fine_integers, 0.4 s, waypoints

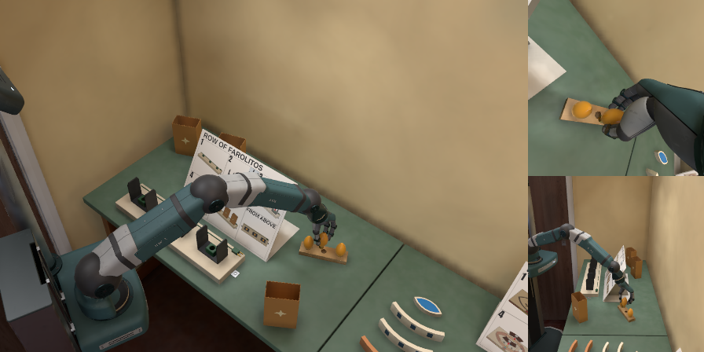R 755 -9 94, -12 -23 -97, 94 29 -19, 29, tips 15 25 124, 24 68 126, 6 69 125. Base. Camera 42 -846 1451, 35 61 -70, 88 -48 2
75507,-933,9411,18054,24943,-3999,2876,1473,2473,12425,2412,6818,12569,641,6881,12524,0,0,0

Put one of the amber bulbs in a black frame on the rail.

62379,443,16346,16423,25352,-4320,1390,1533,3443,12246,2316,6188,12437,635,6441,12398,3,1,0
